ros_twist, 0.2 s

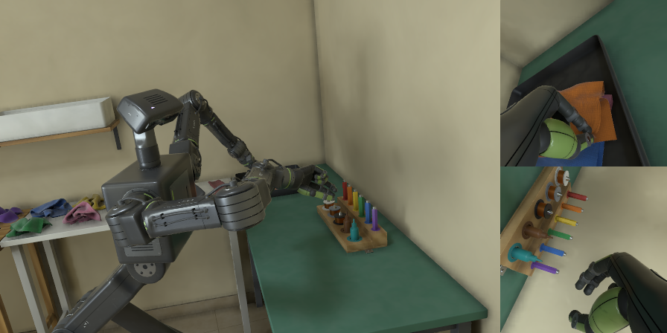R 526 65 207, 88 -13 -46, 15 99 2, 29, tips 14 25 124, 23 69 126, 6 69 125, -10 41 66, -21 39 60. L 244 651 30, 0 0 -100, -87 -49 0, 0, tips 14 -41 124, 16 -53 126, 7 -44 64, -9 -41 58, -22 -41 52. Base. Camera 521 -1097 663, -18 94 -29, 98 15 -12

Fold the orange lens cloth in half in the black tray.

right_twist: {linear: {x: 0.000, y: 0.000, z: 0.000}, angular: {x: 0.00, y: 0.00, z: 0.00}}
right_gripper: {position: 0.029}
right_thumb: {thumb_x: 0.000, thumb_y: 0.000, thumb_z: 0.000}
right_index: {index_x: 0.000, index_y: 0.000, index_z: 0.000}
right_middle: {middle_x: 0.000, middle_y: 0.000, middle_z: 0.000}
right_ring: {ring_x: 0.000, ring_y: 0.000, ring_z: 0.000}
right_little: {little_x: 0.000, little_y: 0.000, little_z: 0.000}
left_twist: {linear: {x: 0.003, y: -0.023, z: 0.002}, angular: {x: 0.00, y: 0.00, z: 0.00}}
left_gripper: {position: 0.000}
left_thumb: {thumb_x: 0.000, thumb_y: 0.000, thumb_z: 0.000}
left_index: {index_x: 0.000, index_y: 0.000, index_z: 0.000}
left_middle: {middle_x: 0.000, middle_y: -0.005, middle_z: -0.002}
left_ring: {ring_x: -0.002, ring_y: -0.003, ring_z: -0.005}
left_little: {little_x: 0.000, little_y: 0.000, little_z: 0.000}
cmd_vel: {linear: {x: 0.000, y: 0.000}, angular: {z: 0.00}}
